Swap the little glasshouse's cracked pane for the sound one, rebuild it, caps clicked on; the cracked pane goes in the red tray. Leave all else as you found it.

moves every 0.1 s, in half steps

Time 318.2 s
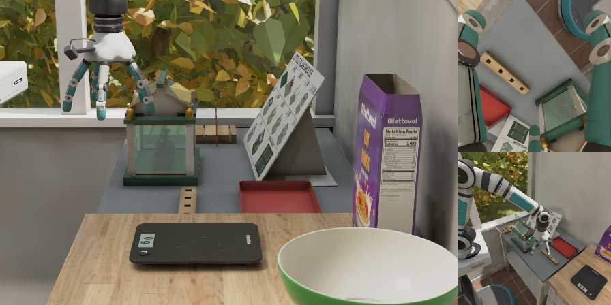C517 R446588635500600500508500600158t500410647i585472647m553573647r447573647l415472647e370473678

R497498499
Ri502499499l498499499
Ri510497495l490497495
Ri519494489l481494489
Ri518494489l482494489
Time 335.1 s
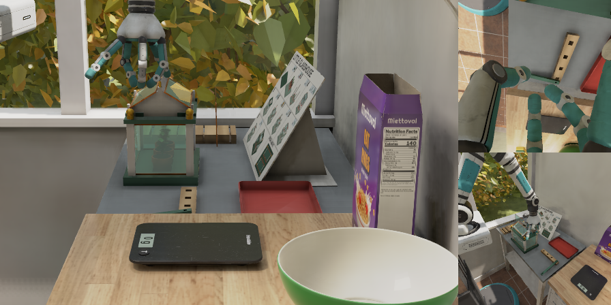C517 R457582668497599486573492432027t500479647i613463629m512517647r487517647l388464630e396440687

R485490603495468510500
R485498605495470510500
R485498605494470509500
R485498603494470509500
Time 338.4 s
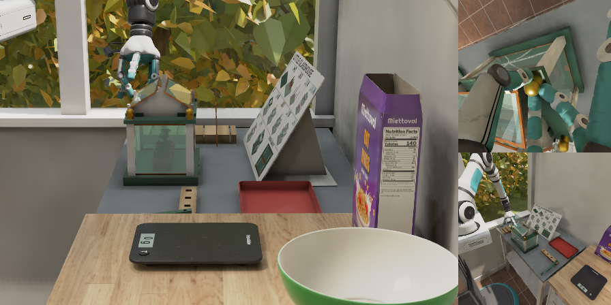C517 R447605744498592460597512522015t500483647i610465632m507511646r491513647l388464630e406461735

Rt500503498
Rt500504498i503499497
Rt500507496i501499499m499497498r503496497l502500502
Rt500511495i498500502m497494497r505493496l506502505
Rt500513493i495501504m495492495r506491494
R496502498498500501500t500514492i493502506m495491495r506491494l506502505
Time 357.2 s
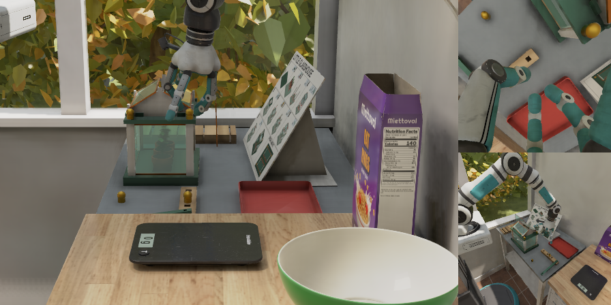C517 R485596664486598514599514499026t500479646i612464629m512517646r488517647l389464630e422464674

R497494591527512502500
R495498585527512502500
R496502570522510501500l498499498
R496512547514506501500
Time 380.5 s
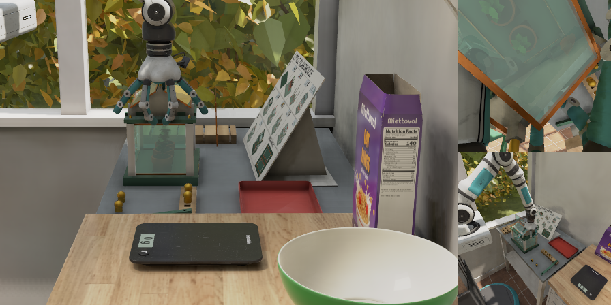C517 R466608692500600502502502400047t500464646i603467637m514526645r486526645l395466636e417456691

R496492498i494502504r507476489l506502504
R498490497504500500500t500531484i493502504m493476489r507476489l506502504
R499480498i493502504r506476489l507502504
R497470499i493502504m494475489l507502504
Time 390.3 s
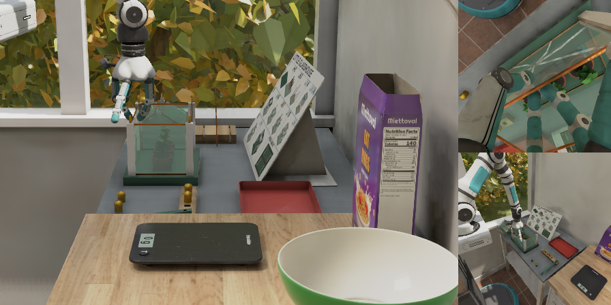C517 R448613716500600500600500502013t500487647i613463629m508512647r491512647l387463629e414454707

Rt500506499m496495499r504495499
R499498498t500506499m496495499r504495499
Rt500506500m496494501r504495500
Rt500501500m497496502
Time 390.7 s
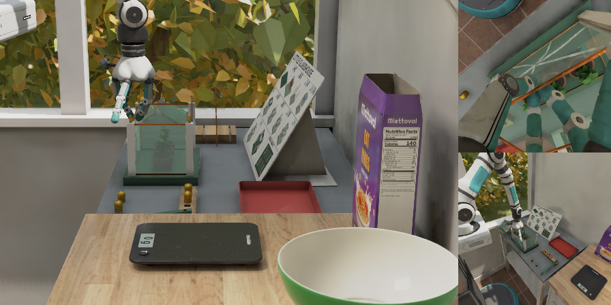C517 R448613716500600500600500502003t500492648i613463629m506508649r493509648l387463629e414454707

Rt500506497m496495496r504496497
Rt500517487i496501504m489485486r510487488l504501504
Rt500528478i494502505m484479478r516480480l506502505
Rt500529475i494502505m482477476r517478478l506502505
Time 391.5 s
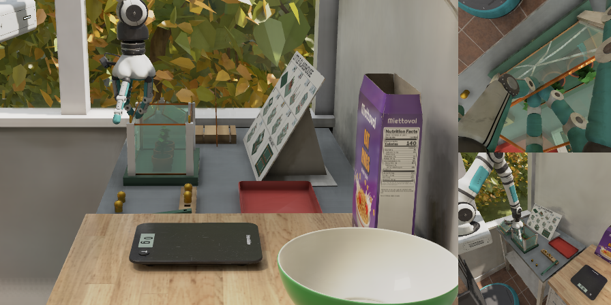C517 R448612716500600500600500502000t500495645i603466638m505507647r494507646l397466637e413454707

R498446497i495502504l506502504
R498426497
R496412498i496501502m483477479l505502503
R497406499i499500500
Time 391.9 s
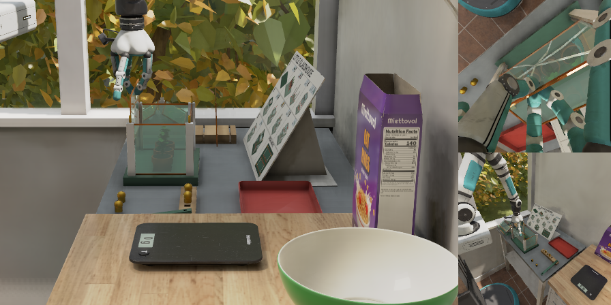C517 R448597716501600500600499502000t500495645i599468641m505507647r494507646l403468641e401444704

R499406498
R499406498i504499497m484478479l503501502
R498418497
R498436497
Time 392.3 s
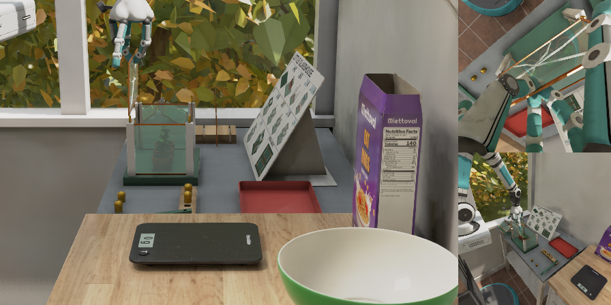C517 R448575716501600500600499502000t500495645i594470644m505507647r494507646l407470644e385435700

R499462498
hold
R499498498m484478480r517478479l499500499
hold
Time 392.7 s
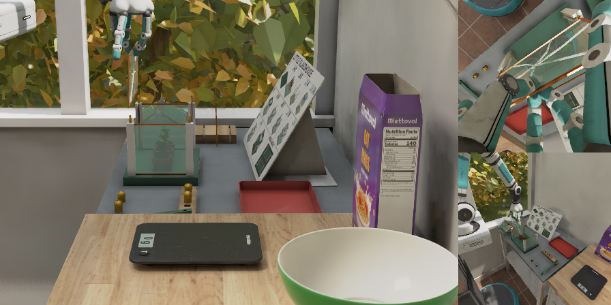C517 R448572716500600500600500502000t500495645i594470644m505507647r494507646l407470644e382434699

R498498497
R506494480502500499500t500528477l502500501
R520490455501500495500
R534486433500500493500
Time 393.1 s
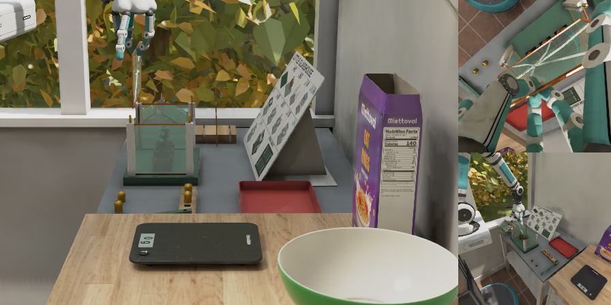C517 R450571712502600501600498502000t500495645i594470644m505507647r494507646l408470644e382433697

R544482419500500493500
R554484416499500491500
R560486419498500489500
R564490424498500489500
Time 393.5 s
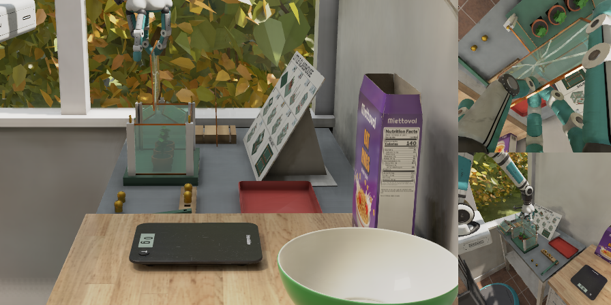C517 R465568692509600501600491502000t500495645i594470644m505507647r494507646l409470645e385434692

R567492426498500489500
R574494429499500491500m484479481
R577496434501500490500
R579502438500500488500
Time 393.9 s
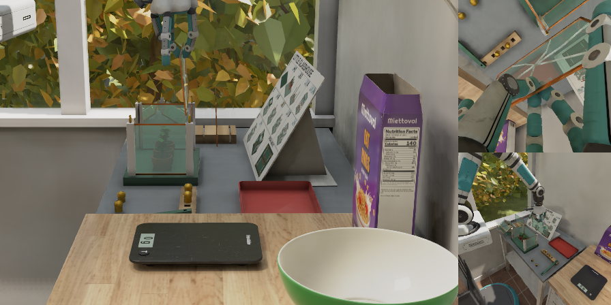C517 R482568677516599501599484502000t500495645i594470644m505507647r494507646l409470645e394438687

R577508439498500489500
R578518443498500489500
R580526447500500488500
R578534450500500488500
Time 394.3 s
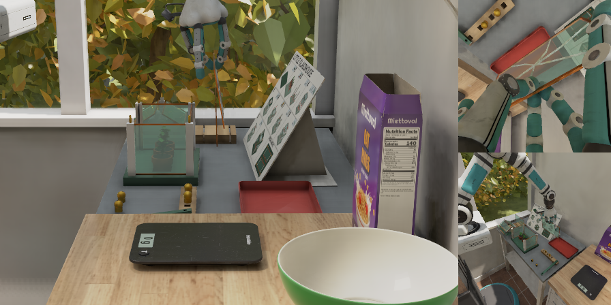C517 R501573664523597501597477502000t500495645i594470644m505507647r494507646l409470645e406447681

R575542454500500488500
R574552460500500488500
R571558463500500488500
R571560466500500488500
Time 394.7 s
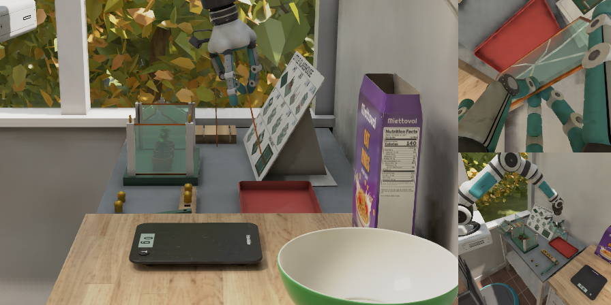C517 R518585655530595501595470502000t500495645i594470644m505507647r494507646l409470645e419460675

R571560466500502488500t501528476m484480482r517477478
R571560466498502489500
R571560466498500489500
R567562468500500488500
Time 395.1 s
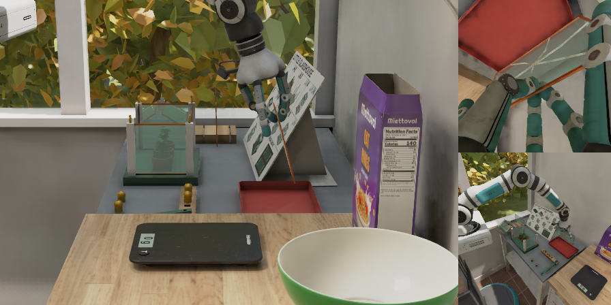C517 R534599647536593501593464502000t500495645i594470644m505507647r494507646l409470645e430478670

R564562470501500490500
R547556481500500493500
R523550491
R506530499500500496500
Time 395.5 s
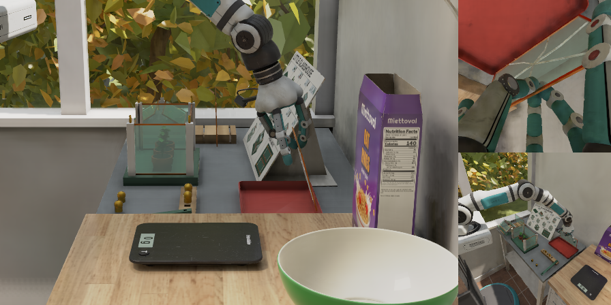C517 R543612644539592501592461502000t500495645i594470644m505507647r494507646l409470645e436496667

hold
hold
hold
hold
hold
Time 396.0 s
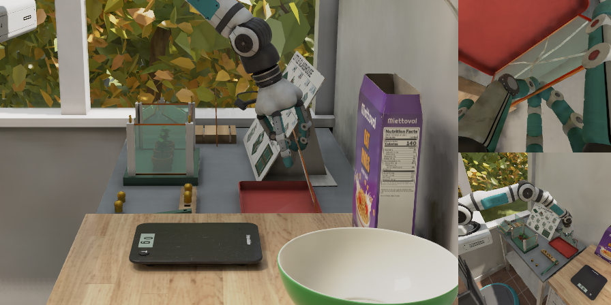C517 R543612644541591501591459502000t500495645i594470644m505507647r494507646l409470645e436497667

hold
R498498501t501528476m485480483
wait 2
R496504500
R493514500t501524481m488485488r515480482
R493524500t501518487i505498497m492489492r512484487l501501500
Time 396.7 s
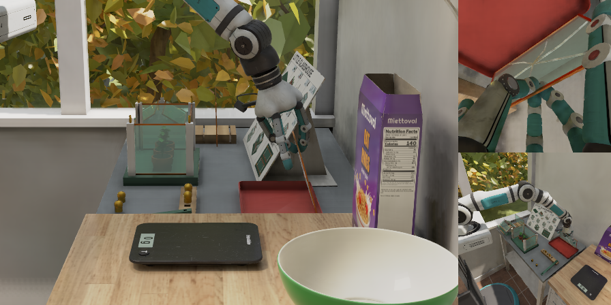C517 R543614644540591501591460502000t500495645i594470644m506508648r494507646l409470645e436498667

R497526499t501515490m494493495r510487490
R499522498t501512492m495494496r509489491
R495516499t501510494m495494496r508490492l501500500
R486510499t501509495m496495496r507490493
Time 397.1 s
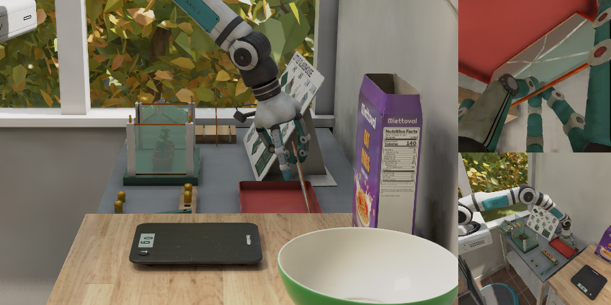C517 R543619644541591501591459502001t500495645i598468641m506509648r494508647l410471645e437502667

R474512499t501508496i501500499r506491494
R469516500t501507496m496495497
R471520499t501507496
R473518498t501506496m495494496r505493496
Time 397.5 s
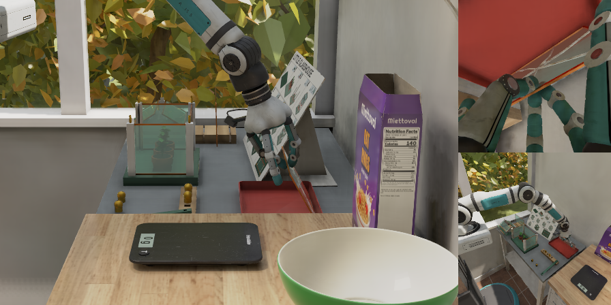C517 R537622644541591501591459502002t500494646i596469643m506509648r494508647l411471645e436500666

R471516499499500498500t501506496r504493496
R474518499t501507496i505498497l499500500
R477520500t501507496m495494496r503495497l498500499
R475522501r504496497
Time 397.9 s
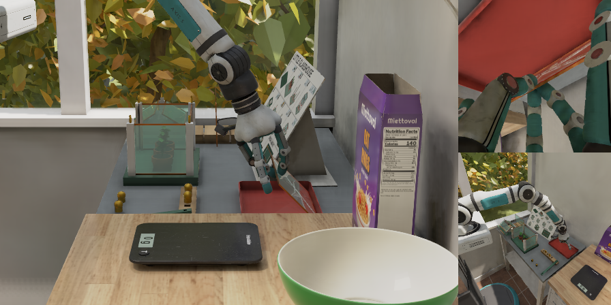C517 R532627644542591500591458502003t500491647i597468642m506508648r494508647l410471645e436498665

R477524500t501509495i504499497r503496498l498499499
R477526500t500509495r504496497
R478528499502500499500t501510494i503499498r503496497l498499499
R481528500t501511494r503496498
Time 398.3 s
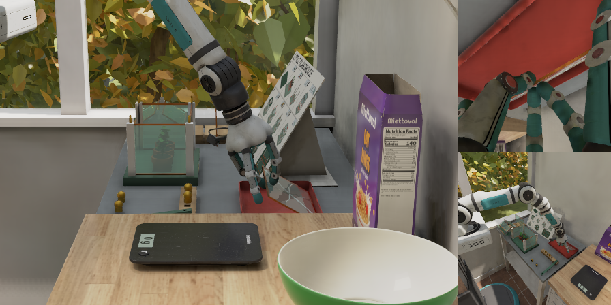C517 R528632644542591501591458502005t500489649i598468642m506508648r494508647l408470644e436500664

R481530500t500510494r504496497
R483532499
R486530499
R490518499
